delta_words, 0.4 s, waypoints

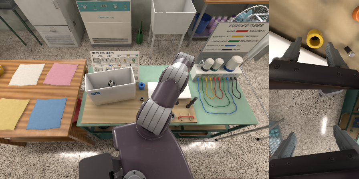R 417 543 -280, 0 100 0, -24 0 97, 94. L 248 951 440, 0 100 -1, -92 0 -39, 62. Base. Head 76 60. Camera 1029, 0 86 50, 100 0 0

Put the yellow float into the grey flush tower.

R away 1 L left 3 down 27 tipaway 0 B500500500
